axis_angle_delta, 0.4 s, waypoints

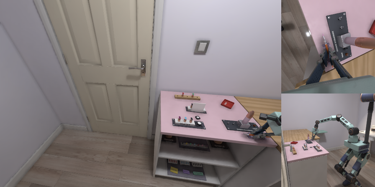R 433 -488 29, 31 -3 -95, 95 -9 31, 7. Base. Camera 8 140 584, 82 5 -57, 6 -100 0

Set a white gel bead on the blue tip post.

position: 0.3 0.9 5.7; rotation: -0.94 -0.10 0.32 2.4; gripper: 0.0
base: 0.0 0.0 0.0
